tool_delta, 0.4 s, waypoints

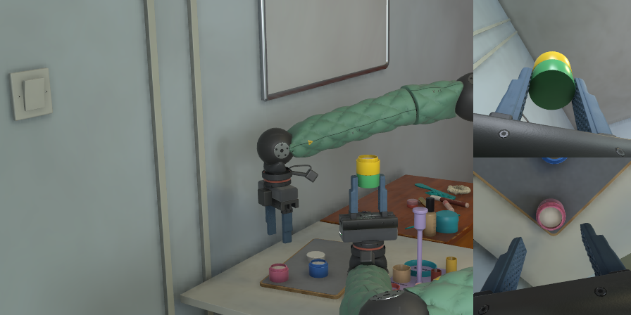R 75 594 1699, 1 100 0, 45 0 -89, 62. L 245 412 1473, 0 -100 0, 100 0 5, 44. Camera 717, -1 23 97, 100 4 0

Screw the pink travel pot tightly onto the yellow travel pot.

R499497557500499475500 L500500500500500467495
